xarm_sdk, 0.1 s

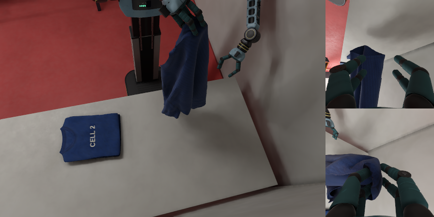R 529 60 814, 58 62 -53, 62 9 78, 0, tips 17 -8 132, 19 7 133, -19 7 132, -19 -5 132. L 439 352 321, 41 -58 -71, 82 57 0, 60, tips 19 38 131, 19 -38 131, -19 -38 131, -19 38 131. Base. Camera 989 -185 1362, -36 13 -93, 22 97 5
right.set_servo_cartesian([528.7, 60.2, 813.8, 124.3, -19.4, 123.9])
right.set_gripper_position(0)
right.move_thumb(17.1, -8.3, 132.0)
right.move_index(18.6, 7.1, 132.5)
right.move_middle(-18.6, 7.5, 132.3)
right.move_ring(-18.6, -4.6, 131.8)
left.set_servo_cartesian([439.0, 352.2, 320.7, 179.9, 45.1, 125.0])
left.set_gripper_position(455)
left.move_thumb(18.6, 38.4, 131.1)
left.move_index(18.6, -37.6, 130.9)
left.move_middle(-18.6, -38.4, 130.9)
left.move_ring(-18.6, 38.1, 130.7)
base.move(0.0, 0.0, 0.0)

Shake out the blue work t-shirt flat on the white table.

right.set_servo_cartesian([529.0, 60.0, 815.7, 127.7, -29.1, 116.0])
right.move_thumb(18.6, 19.4, 114.2)
right.move_index(18.6, -32.3, 102.8)
right.move_middle(-18.6, -30.4, 103.3)
right.move_ring(-18.6, 31.8, 102.7)
left.set_servo_cartesian([438.9, 352.0, 320.7, 179.9, 45.1, 125.0])
left.set_gripper_position(457)
left.move_thumb(18.6, 38.4, 131.0)
left.move_index(18.6, -37.9, 130.9)
left.move_ring(-18.6, 38.2, 130.6)
base.move(0.0, 0.1, 0.0)
